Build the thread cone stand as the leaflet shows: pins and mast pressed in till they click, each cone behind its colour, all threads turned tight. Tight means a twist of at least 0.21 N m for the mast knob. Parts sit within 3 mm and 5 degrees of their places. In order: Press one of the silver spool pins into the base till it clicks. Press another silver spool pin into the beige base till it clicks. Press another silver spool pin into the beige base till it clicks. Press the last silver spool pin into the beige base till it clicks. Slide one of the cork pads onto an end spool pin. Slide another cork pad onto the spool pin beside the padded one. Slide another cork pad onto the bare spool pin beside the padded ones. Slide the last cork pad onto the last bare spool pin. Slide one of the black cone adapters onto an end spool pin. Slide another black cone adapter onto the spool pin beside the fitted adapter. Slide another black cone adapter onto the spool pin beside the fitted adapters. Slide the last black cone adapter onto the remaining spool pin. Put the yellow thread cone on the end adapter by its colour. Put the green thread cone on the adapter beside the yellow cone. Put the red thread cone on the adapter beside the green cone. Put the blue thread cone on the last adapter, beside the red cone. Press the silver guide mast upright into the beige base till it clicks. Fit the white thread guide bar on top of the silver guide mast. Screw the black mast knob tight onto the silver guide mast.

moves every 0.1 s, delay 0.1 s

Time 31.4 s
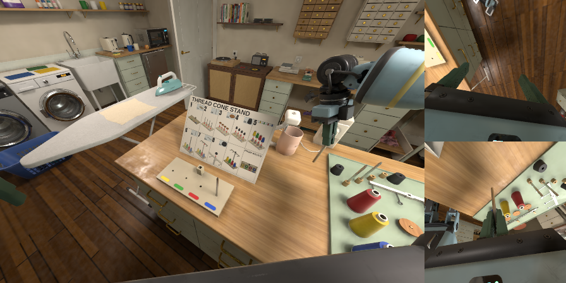C542 R588582334516593466591499541007e617529286 L392570273500600500414500448110e352545216

R445505496500515500500
R445503496500515501500
R445502497500515501500e476494515
R445503497500515500500
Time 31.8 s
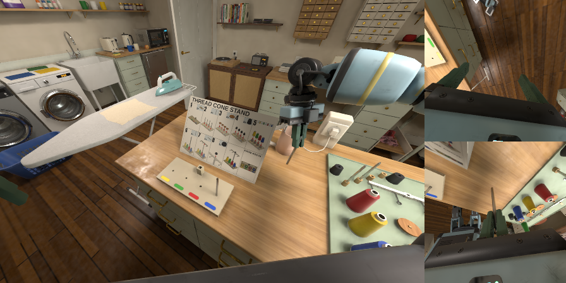C542 R564583333508593463598500519007e607529293 L392570273500600500414500448110e352546216

R445503497501515500500
R445502497501515500500
R446502497500515500500
R446503497500515501500
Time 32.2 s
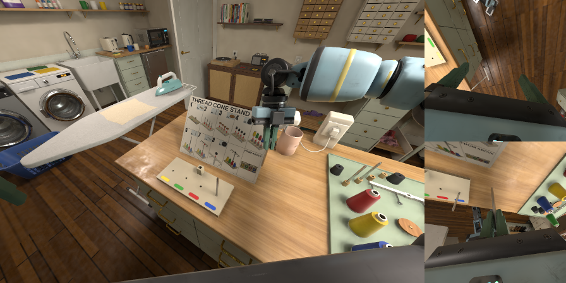C542 R539584331499593463600499496007e595527300 L392570273500600500414500448110e352546216

R446503498501515501500e469497511
R446503498501515500500e467495509
R446504497501515500500
R447509497500514500500
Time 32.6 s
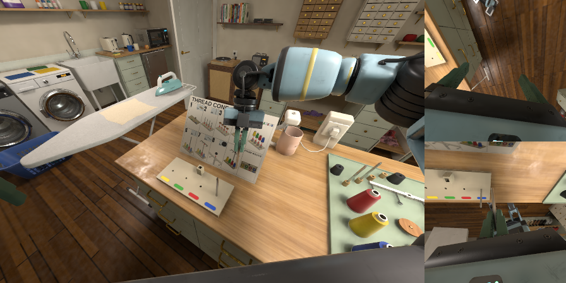C542 R515585330491593464596500474007e581526305 L392570273500600500414500448110e352545216

R449517497500513500500
R455526498501512501500
R462534499501511501500
R473541499500508500500
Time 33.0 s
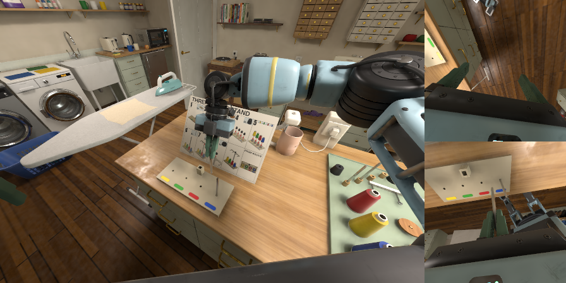C542 R493592329483593466589500455007e567529308 L392570273500600500414500448110e352545216

R483542499500505500500
R493535500
R498524499
R500512500
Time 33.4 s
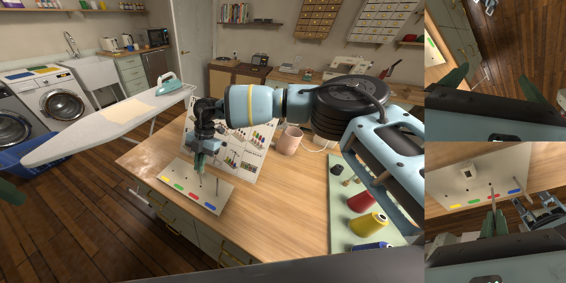C542 R484609329481593468585499447007e559538310 L392570273500600500414500448110e352545216

hold
hold
hold
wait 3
R500503500501500502500
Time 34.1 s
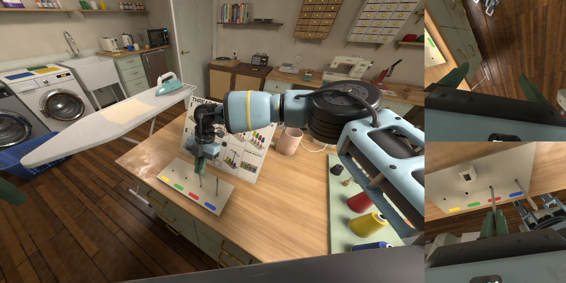C542 R484612329481593468585500447007e559540310 L392570273500600500414500448110e352545216

R500506501
R499506500501500502500
R499504499
R500504500500500500500
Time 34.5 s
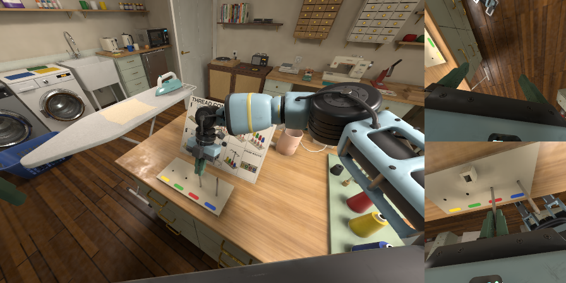C542 R484614329478593469585502447007e560541311 L392570273500600500414500448110e351546216

R500504500
R500507500
R500510500
R500512500
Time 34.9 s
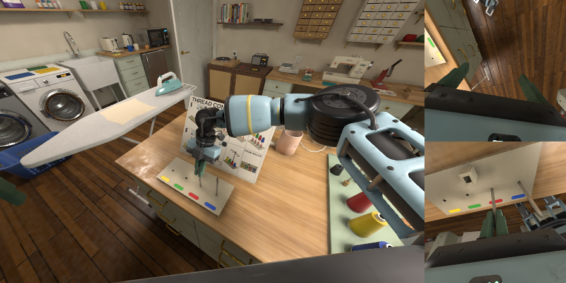C542 R484616329478593469585502447007e560542311 L392570273500600500414500448110e352545216

R500513499
hold
hold
R500503500
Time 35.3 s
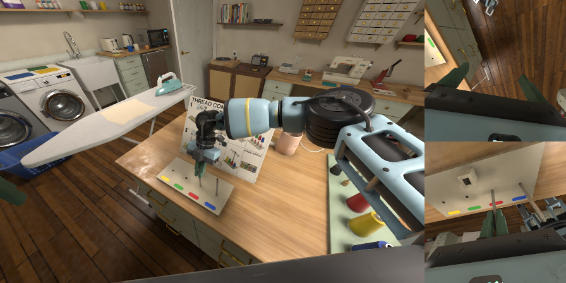C542 R484618330478593469585502447007e559543311 L392570273500600500414500448110e351546216

R500499500
R500498500
hold
hold
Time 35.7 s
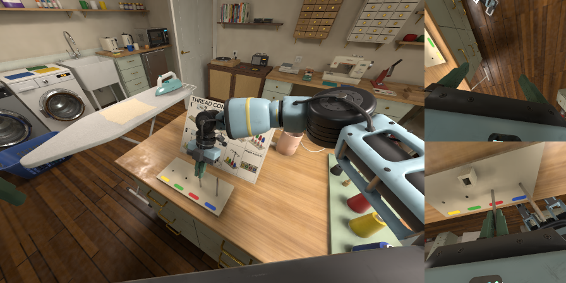C542 R484617329478593469585502447007e560543311 L392570273500600500414500448110e352545215

hold
R500498500500500500519
hold
hold
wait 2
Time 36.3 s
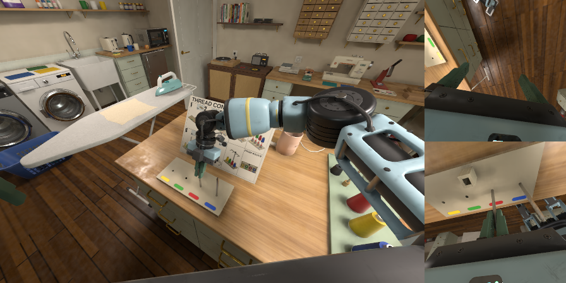C542 R484617329478593469585502447014e560543311 L392570273500600500414500448110e352545216

hold
R501500500
R501495500
R501487500e501489499
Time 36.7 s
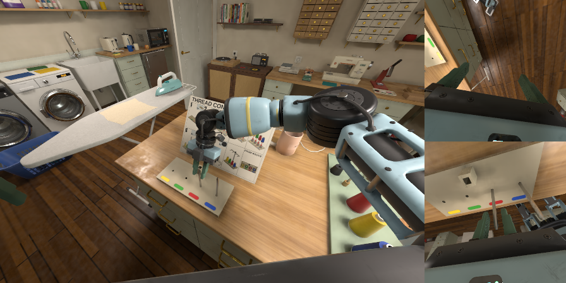C542 R484616329478593469585502447026e560543311 L392570273500600500414500448110e352545216

R502474500
R505463500500500500503
R515458502501500499500
R526459502501500499500
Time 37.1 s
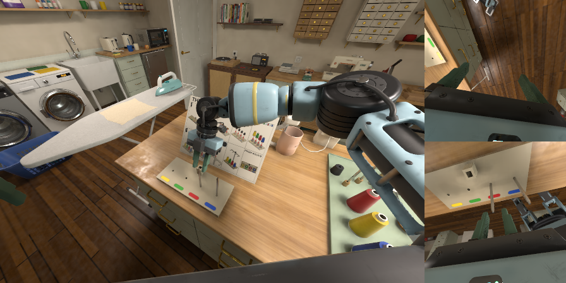C542 R486603329478593470585503447029e562536310 L392570273500600500414500448110e352545216

R538467502502500499500
R546477502502500498500
R551488503502500498500
R553496503502500498500
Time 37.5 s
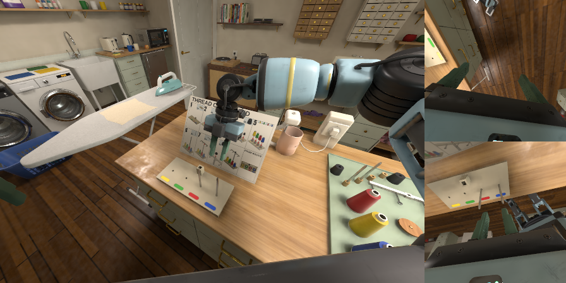C542 R503590330480594473585503447029e576526306 L392570273500600500414500448110e351546216

R553501502502500498500e540496485
R553503502503500498500e538496483
R554505503503500497500
R554505503502500497500
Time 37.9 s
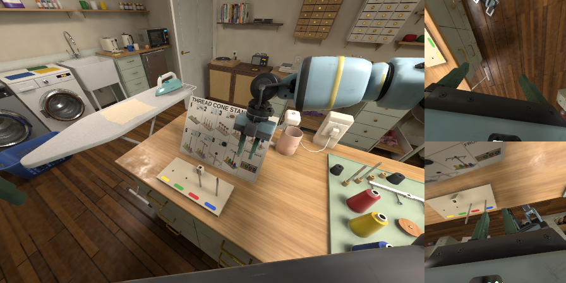C542 R527591331483596477585503447029e595524299 L392570273500600500414500448110e352545216

R553504503502500498500
R553504502503500498500
R553504502503499498500
R553504502502499498500e527505478
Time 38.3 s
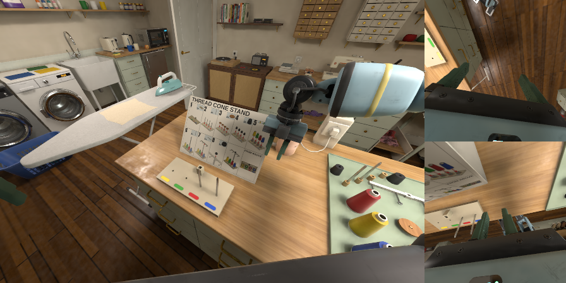C542 R551593332486597481585502447029e611527290 L392570273500600500414500448110e352546216

R553504503502500497500e525505477
R553504503503500497500e524508477
R553503503503500498500e522508477
R554505502502500498500e520510478
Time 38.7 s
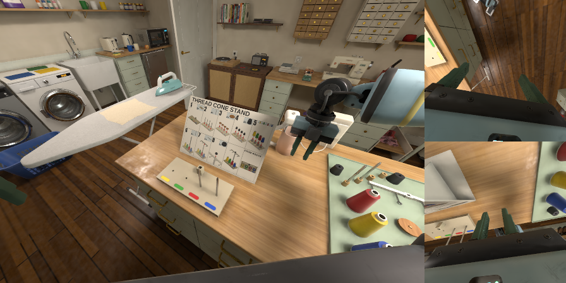C542 R575595333489598485585502448029e622530280 L392570273500600500414500448110e352546216

R553504503503500498500e519514478
R553503503503500498500e517515479
R553504502502500497500
R553505502502500497500
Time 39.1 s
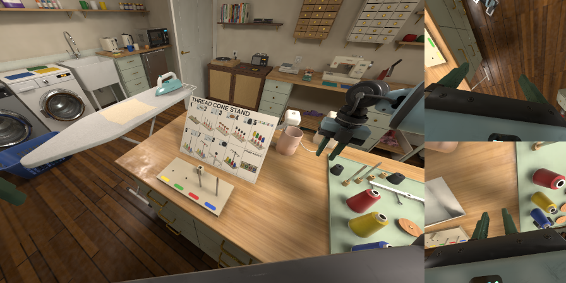C542 R599597334491599489585502448029e631536270 L392570273500600500414500448110e352546216

R553504503503500498500
R553504503503500498500
R553504503503500498500
R553504503503500498500
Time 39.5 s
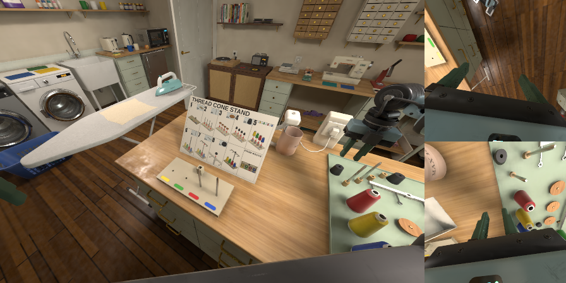C542 R623599335495600493585501448029e635540263 L392570273500600500414500448110e351546216

R552504503503500498500
R552505503503500498500e501501499
R550506503503500498500e499500503
R546506503503500498500e498502506
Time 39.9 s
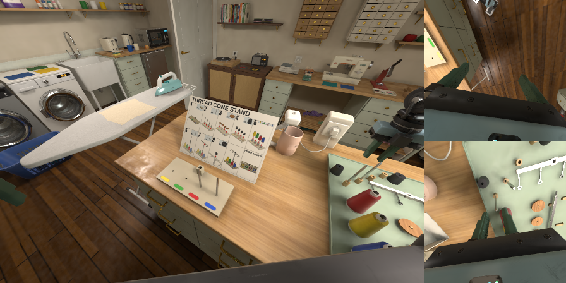C542 R646601336497600498585501448029e636541261 L392570273500600500414500448110e352545215

R533508502502500498500e497501506
R520510501
R509506501
hold
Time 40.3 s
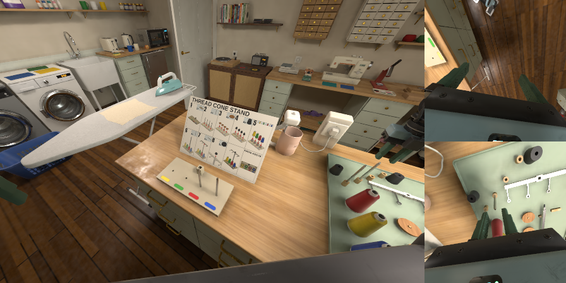C542 R659605337499600500585501448029e635543264 L392570273500600500414500448110e351546216

hold
hold
hold
R499510502
R499520503500500499500
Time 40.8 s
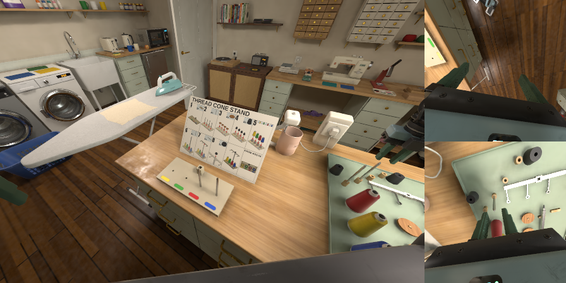C542 R659605337499600500585501448029e635543264 L392570273500600500414500448110e352546216

R499528502
R499532501
R500531500
R500525500500500500471
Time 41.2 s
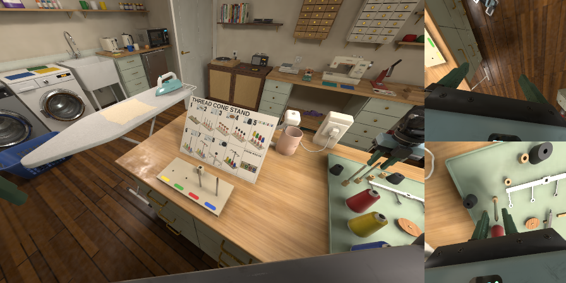C542 R659616337500600500585500447029e634546266 L392570273500600500414500448110e352546216

R500515500
hold
R500501500
hold
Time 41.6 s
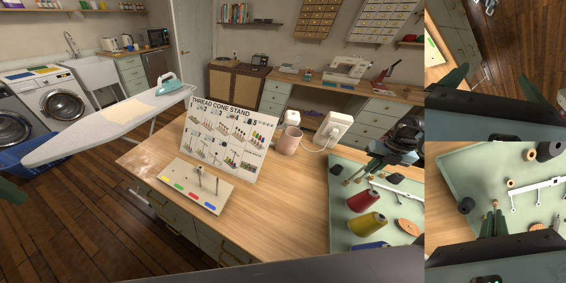C542 R659623338500600500585499447007e633549268 L392570273500600500414500448110e352546216

hold
R500486500
R501470500
R500457500
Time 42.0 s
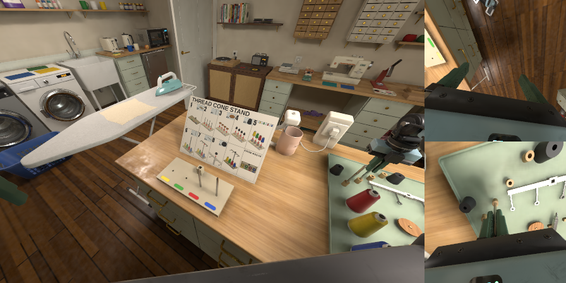C542 R659619337500600500585499447007e634548267 L392570273500600500414500448110e351546216

R498451500
R492449501
R483451501500501500500
R470459501
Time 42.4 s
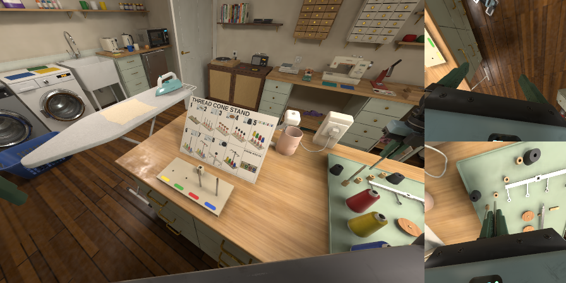C542 R657598338500600500585500447007e635543264 L392570273500600500414500448110e351546216

R459469500
R452482500
R448492501500500500500
R446500501
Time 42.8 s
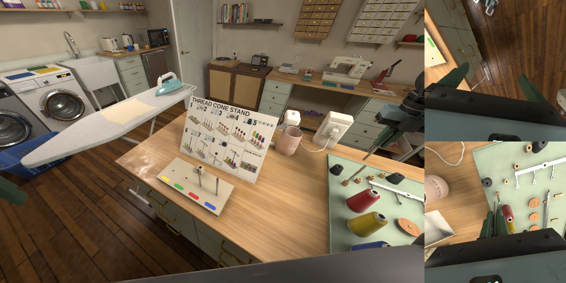C542 R638587338500600500585500447007e636539261 L392570273500600500414500448110e352546216

R445504501
R445506501e495494510
R445506501e493492511
R446506501e491493515
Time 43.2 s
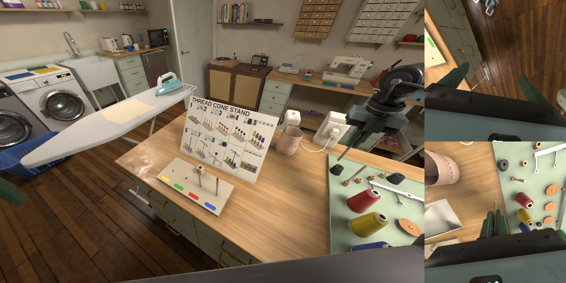C542 R614588338500600500585500447007e635538264 L392570273500600499414500448110e351545216

R446506501e489493517
R446507500e486493521
R445505501e484492522
R446506501500499500500e481492524
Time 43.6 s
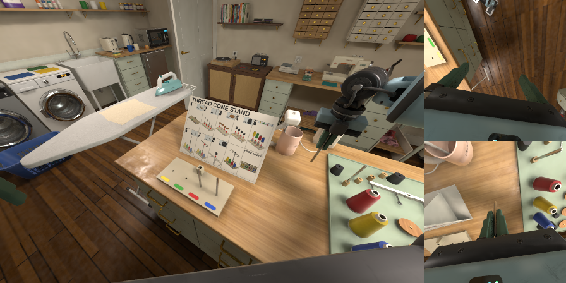C542 R590590339500600500585500447007e630534272 L392570273500600500414500448110e351545216

R446505501e479491524
R446505501
R446507500
R446505501501500501500
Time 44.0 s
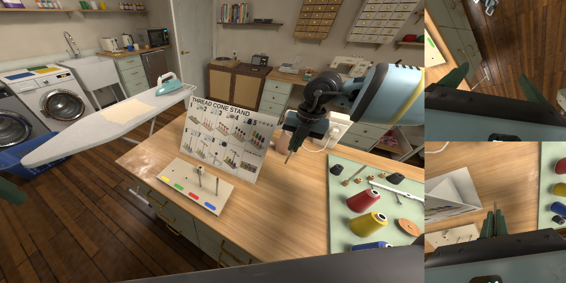C542 R565593339500600499585499447007e620531283 L392570273500600500414500448110e352546216

R446505501
R446505501e464494525
R446506501e461494524
R446506501
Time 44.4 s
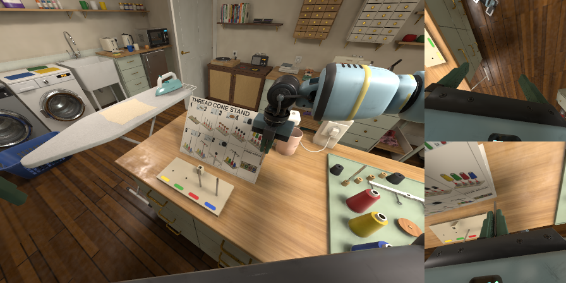C542 R541595340500600500585500447007e605529295 L392570273500600500414500448110e351546216

R446506501
R446504501
R446505500
R446505500
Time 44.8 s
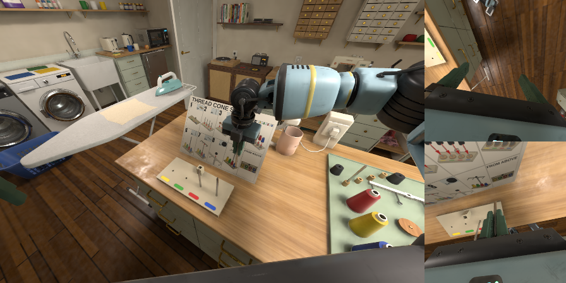C542 R517597340500600500585500447007e586529304 L392570273500600500414500448110e351545216

R446506501
R446505501e449504507
R446506501e448505503
R447509501
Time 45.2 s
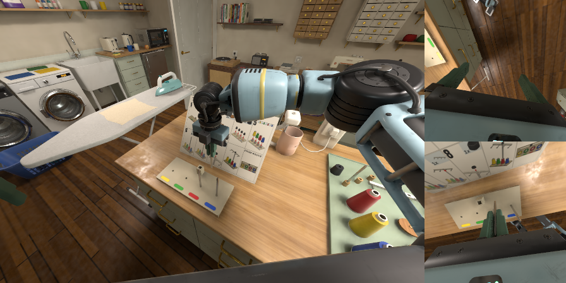C542 R493600340500600499585500447007e564531309 L392570273500600500414500448110e352545216

R449514500
R456524500
R466530501
R481529501
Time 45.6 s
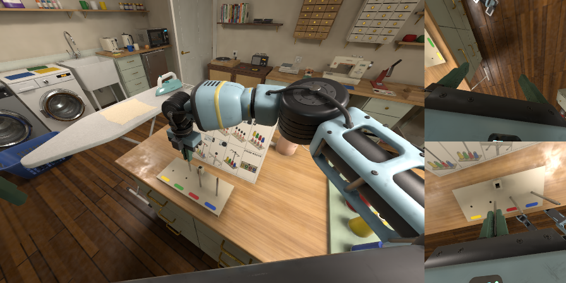C542 R472608341500600499585500447007e542538308 L392570273500600500414500448110e352546216

R493523500
R499513500
hold
hold
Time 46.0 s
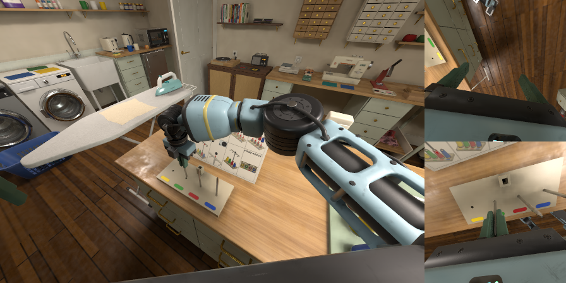C542 R469616341500600500585500447007e535545307 L392570273500600500414500448110e351546216

hold
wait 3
R498504499
R497508498
R498509498
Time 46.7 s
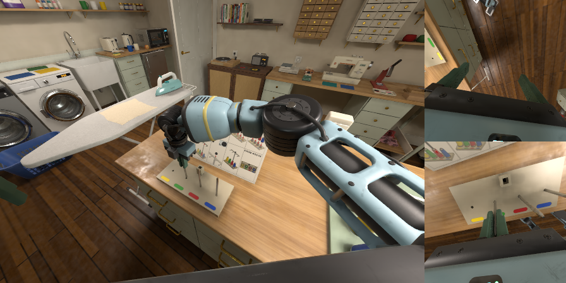C542 R468618341500600500585500447007e535545307 L392570273500600500414500448110e351546216

R499508500
R500508500
R500510500
R500513500
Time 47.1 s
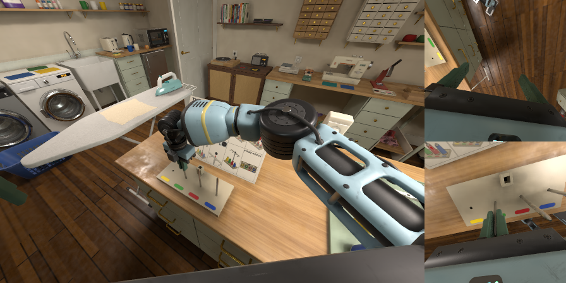C542 R468621341500600500585500447007e534547307 L392570273500600500414500448110e351546216

R500513500
R500511500
hold
hold
R500503500
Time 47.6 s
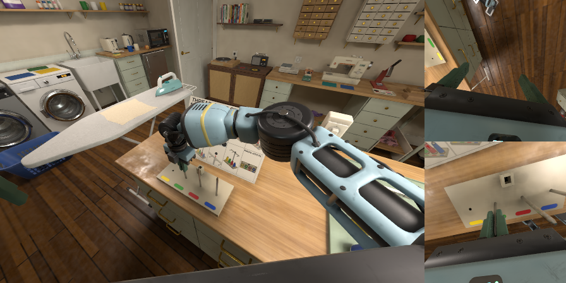C542 R468623341500600500585500447007e533549307 L392570273500600500414500448110e351546216

R500499500
R500498500
hold
hold
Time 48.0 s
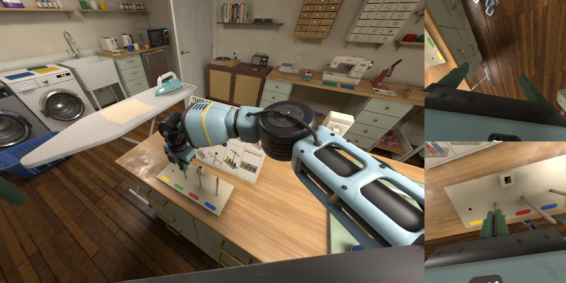C542 R468622340500600500585500447007e534548307 L392570273500600500414500448110e352546216

hold
R500498500500500500519
hold
hold
hold
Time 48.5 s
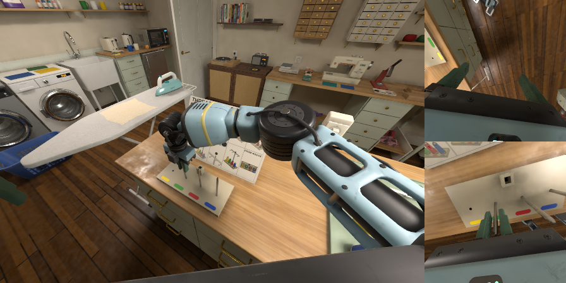C542 R468622341500600500585500447024e534548307 L392570273500600500414500448110e352546216

R500499500
R500492500
R500483500
R501471500
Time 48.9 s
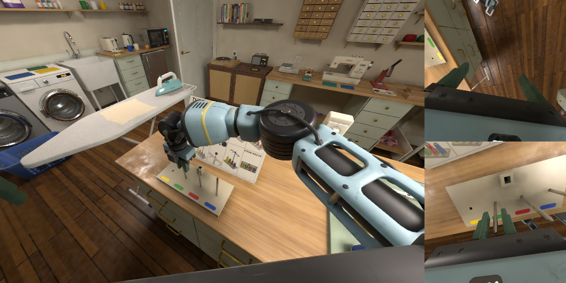C542 R468620341500600500585500447026e534547307 L392570273500600500414500448110e352546216

R501462500
R500459500
R500462500
R500470501
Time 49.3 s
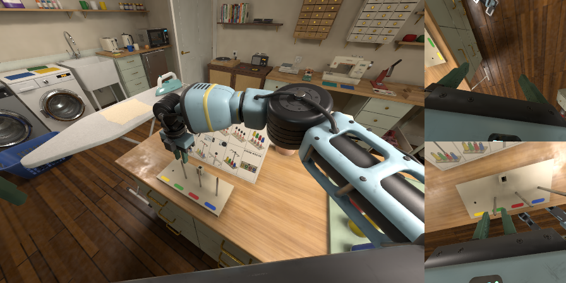C542 R468605341500600500585500447026e536539307 L392570273500600500414500448110e351546216

R500480501
R500490500
R500497500
hold
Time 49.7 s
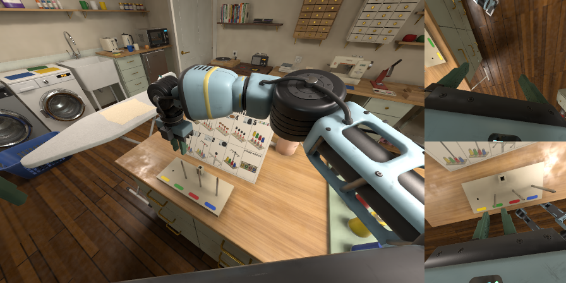C542 R468595341500600500585500448026e536534306 L392570273500600500414500448110e352546216

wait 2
B499504500
B498511500
B498519500
B497525499
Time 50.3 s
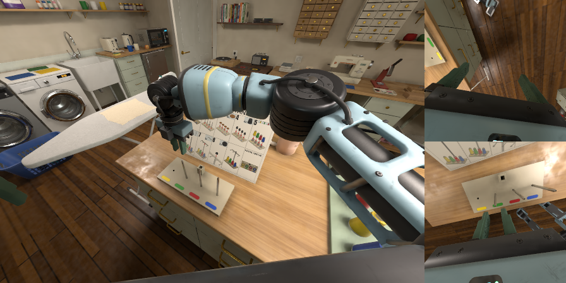C542 R468595341499600500585500448026e535534306 L392570273499600500414499448110e351545215

B496529499
B495531500
B496531500
B496529499
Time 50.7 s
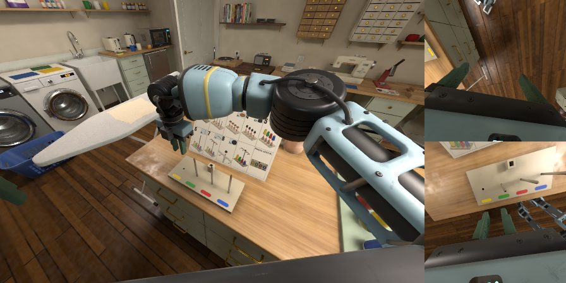C542 R468595341500600500585500448026e536534306 L392570273500600500414500448110e352545216

B497524499
B497518500
B498511500
hold
